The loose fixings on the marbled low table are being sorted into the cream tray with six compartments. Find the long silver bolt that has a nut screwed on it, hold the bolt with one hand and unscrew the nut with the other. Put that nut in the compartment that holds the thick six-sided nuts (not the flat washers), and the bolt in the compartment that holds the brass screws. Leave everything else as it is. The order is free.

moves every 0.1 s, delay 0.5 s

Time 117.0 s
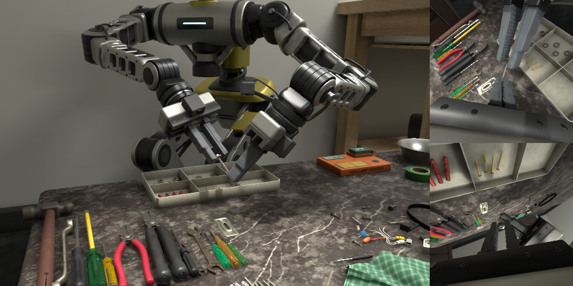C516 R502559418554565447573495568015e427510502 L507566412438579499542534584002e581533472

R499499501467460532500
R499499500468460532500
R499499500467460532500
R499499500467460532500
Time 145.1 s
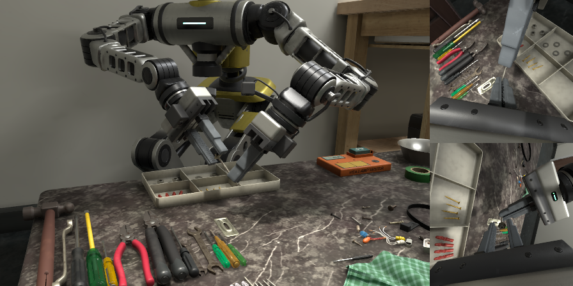C516 R501558418553566447542425449023e427512502 L508566412438579499542534584002e581533472

R500500499520524481500
R500500500
R500500500501501499500
hold
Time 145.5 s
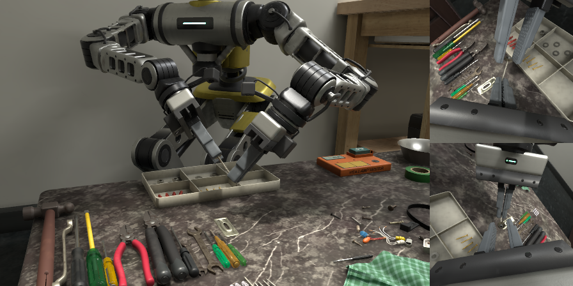C516 R501558418553566447469457415023e427514503 L508566412438579499542534584002e581533472

hold
R500500500486484513477
R500500501473467526500
R500499500467461531500
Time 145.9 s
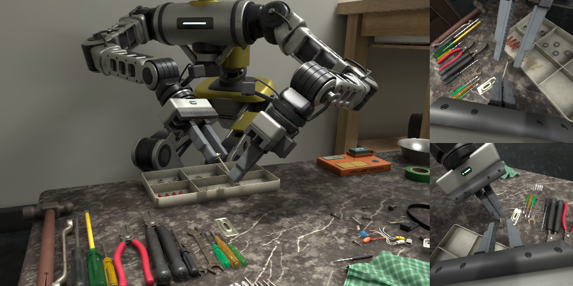C516 R502558418554566447439487422023e427515503 L508566412438579499542534584002e581533472

R500499500467460531500
R500499501467460532500
R500500501467460532500
R500500501467460532500
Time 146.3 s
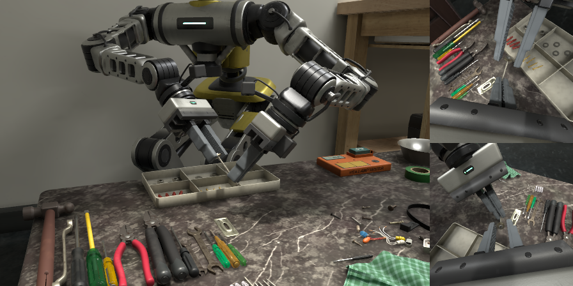C516 R502558418554566447455469416013e427514503 L508566412438579499542534584002e581533472

R500500501467460531500
R500499501467460531500
R499500501467460532500
R499500501467460532500
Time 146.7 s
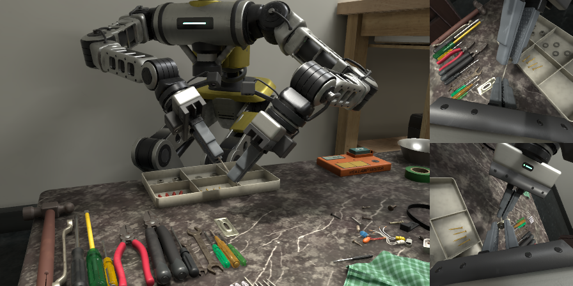C516 R501558418554566447527427437013e427512502 L508566412438579499542534584002e581533472

R499500501467460532500
R499500501467461532500
R499500501467461532500
R498500501468460532500
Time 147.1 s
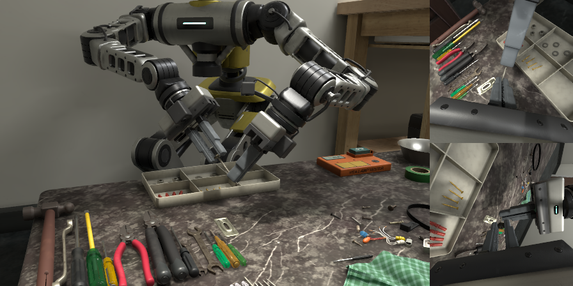C516 R502558418554565447579439505013e426510502 L507566412438579499542534584002e581533472

R498500500468460532500
R498500500467460532500
R498500500467461532500
R498500501467461532500
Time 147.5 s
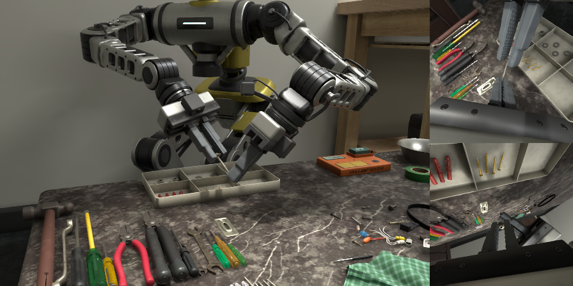C516 R502558418554565446573497569013e426509502 L507566412438579499542534584002e581533472

R498499500467460532500
R498499500467460532500
R498499500467461532500
R498499500467461532500
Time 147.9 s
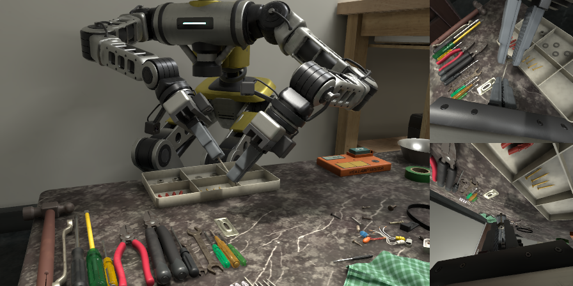C516 R502558418554565447512557582013e426508502 L507566412438579499542534584002e581533472

R498499500467460532500
R498499500467460532500
R498499500469463529500
R499499500481477519500
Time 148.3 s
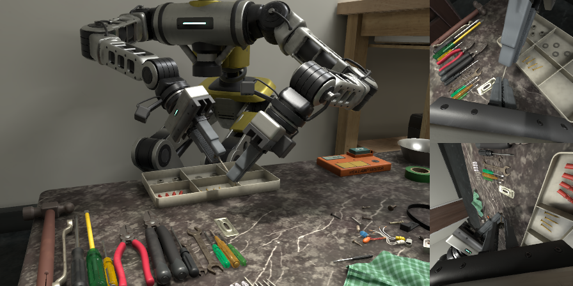C516 R502558418554565447442575533013e426507502 L507566412438579499542534584002e581533472

R499499500493492507500
hold
hold
R499499500514516487510
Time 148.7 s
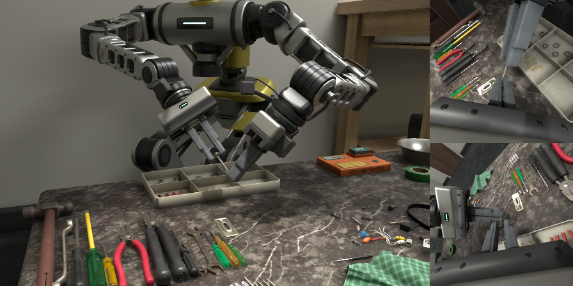C516 R501558418554566447416537461013e426507502 L507566412438578499542534584002e581533472

R499499500527533474500
R499499500533540468500
R499500500533540468500
R500500500533540468500
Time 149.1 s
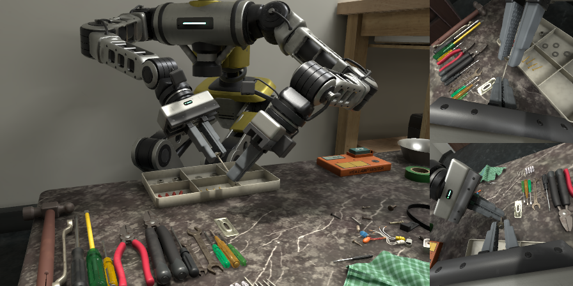C516 R501558418554566447419522446013e426507502 L507566412438578499542534584002e581533472

R500500500533540468500e500499500
R500500500533539468500
R500500500533539469500
R500501500534540469500
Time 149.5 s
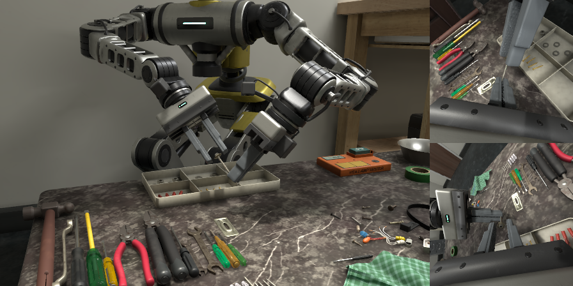C516 R501558418554565447422563499023e426508502 L508566412438579499542534584002e581533472

R501500500533540468500
R501500500533540468500
R500500500533540468500
R500501500533540469500e500499500
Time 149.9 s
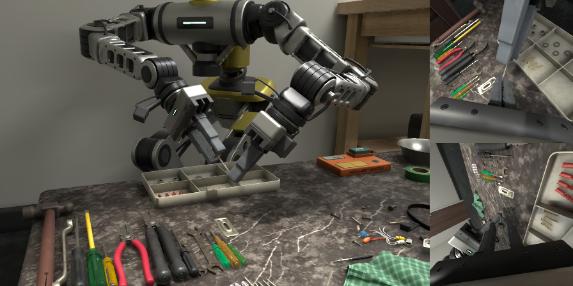C516 R501558418554565447477572565023e426508502 L508566412438579499542534584002e581533472

R500501500533540469500
R500500499533540468500
R500500499533540468500
R500500500533540469500
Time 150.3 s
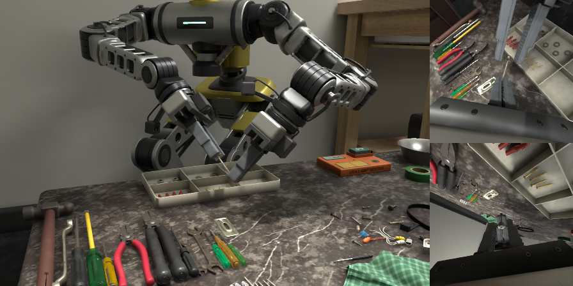C516 R501558418554566447549527583023e426509502 L508566412438579499542534584002e581533472

R501500500533539469500
R500500500533539468500
R500500500533540468500
R500500500533540469500
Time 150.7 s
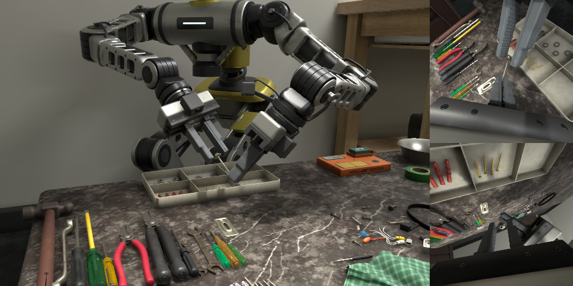C516 R501558418554566447584462538023e426510502 L508566412438579499542534584002e581533472

R501501500533540469500e501502500
R500500499533540468500
R500500500533540468500
R500500500533540468500
